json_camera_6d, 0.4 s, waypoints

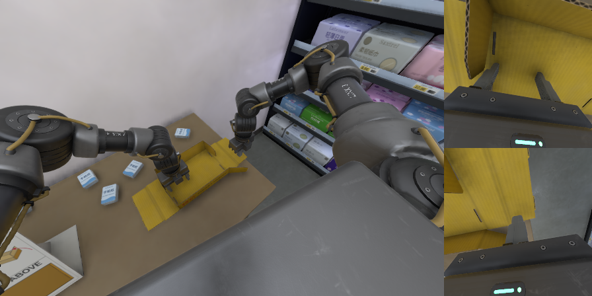R 85 27 752, -1 60 80, 77 -51 38, 0. L -191 156 696, 0 59 80, 78 -50 38, 76. Base. Camera 665, 0 -60 -80
{"right": {"position": [0.085, 0.027, 0.752], "rotation": [-0.635, -0.623, 0.457, 0.772, -0.508, 0.382], "gripper": 0.000}, "left": {"position": [-0.191, 0.156, 0.696], "rotation": [-0.629, -0.627, 0.460, 0.778, -0.504, 0.376], "gripper": 0.076}, "base": [0.000, 0.000, 0.000]}

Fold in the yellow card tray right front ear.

{"right": {"position": [0.138, 0.084, 0.711], "rotation": [-0.635, -0.619, 0.462, 0.772, -0.507, 0.382], "gripper": 0.000}, "left": {"position": [-0.191, 0.164, 0.706], "rotation": [-0.629, -0.625, 0.463, 0.778, -0.503, 0.377], "gripper": 0.076}, "base": [0.000, 0.000, 0.000]}
